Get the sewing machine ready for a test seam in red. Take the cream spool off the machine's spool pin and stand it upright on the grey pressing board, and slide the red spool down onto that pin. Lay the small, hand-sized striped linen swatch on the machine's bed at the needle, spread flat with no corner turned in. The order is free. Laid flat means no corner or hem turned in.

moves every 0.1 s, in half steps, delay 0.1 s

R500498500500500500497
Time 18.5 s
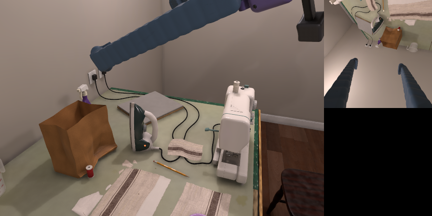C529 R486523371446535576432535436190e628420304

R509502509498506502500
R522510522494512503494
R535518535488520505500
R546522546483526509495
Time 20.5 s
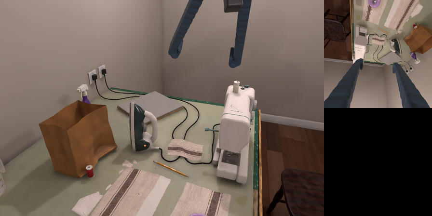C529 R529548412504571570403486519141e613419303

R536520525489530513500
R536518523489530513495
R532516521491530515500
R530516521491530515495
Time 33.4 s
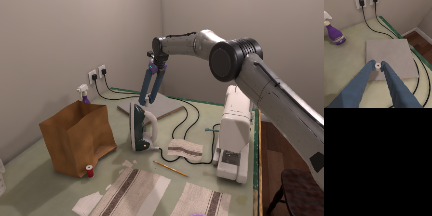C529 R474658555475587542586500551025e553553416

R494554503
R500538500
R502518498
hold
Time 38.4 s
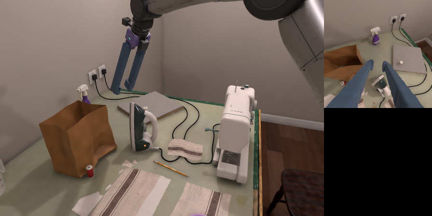C529 R451608491467586539576500565042e557502371

R477512396
R483520396496498498497
R489526397
R492530399
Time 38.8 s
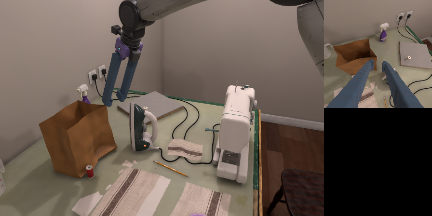C529 R445612468467586539576499565039e557494358

R490538403
R486546406
R479554412
R475560418
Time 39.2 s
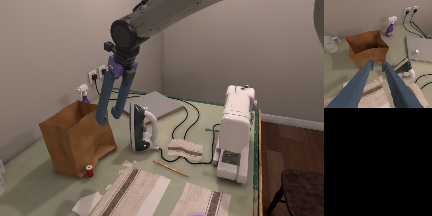C529 R442622447467586539576499565039e557490347

R468568425
R461574435
R458576444
R460582454
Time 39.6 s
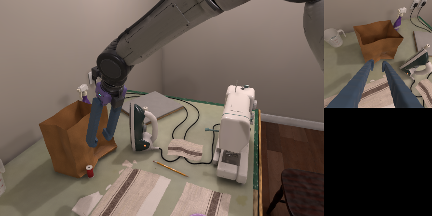C529 R434637432468587539576499565039e550492343

R460586475
R462584497
R473566510
R485542513
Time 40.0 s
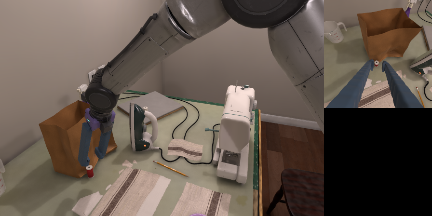C529 R426657428469587538576499565039e538500345

R495516508
R498502504
hold
hold
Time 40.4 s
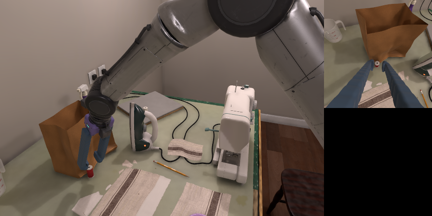C529 R424661430468587538576500565039e534504348

R496516504
R489536509
R487550515
R485550515502500502497
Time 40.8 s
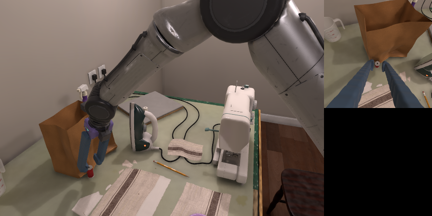C529 R422666431468587537576500566039e531507350

R485548513
R485546513
R489534511
R495520508
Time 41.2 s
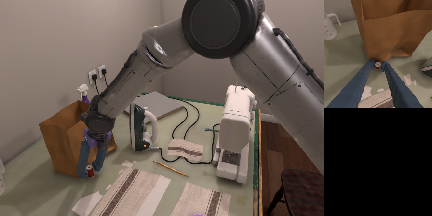C529 R419678435468587538576500565036e525514354

R500506502
hold
hold
R500496500500500500481
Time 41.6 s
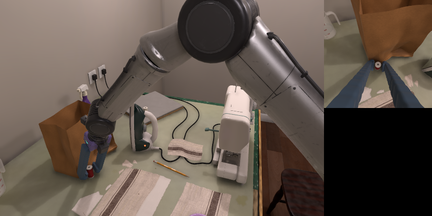C529 R418680435467586538576500565036e523516355

hold
hold
hold
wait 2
R511472489
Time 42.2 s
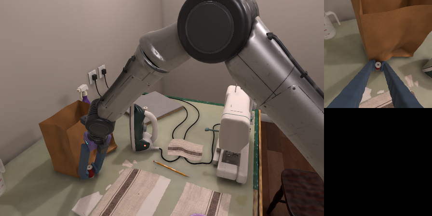C529 R418680435467587538576500565025e523517355

R522446480
R534424477
R542422481
R549416486
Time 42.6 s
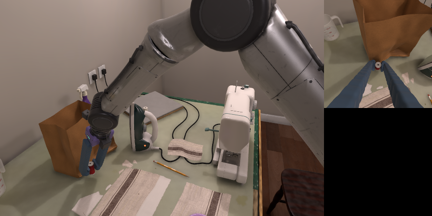C529 R422670432466586539575500566025e529509351

R555408491
R557406493
R558408497
R564412503
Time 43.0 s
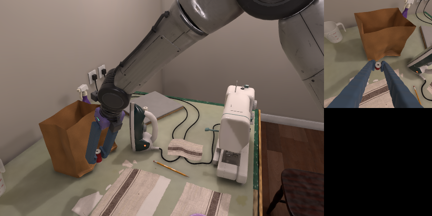C529 R433651430466586538575500566025e544496345

R567414510
R569420518
R572422526
R576426532
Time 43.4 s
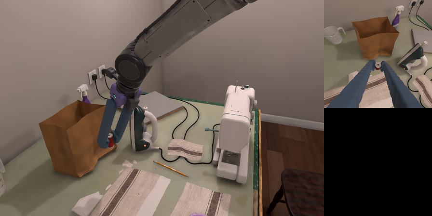C529 R447633431466586538575501566025e560486340

R577432535
R577438541
R579440545
R578442547
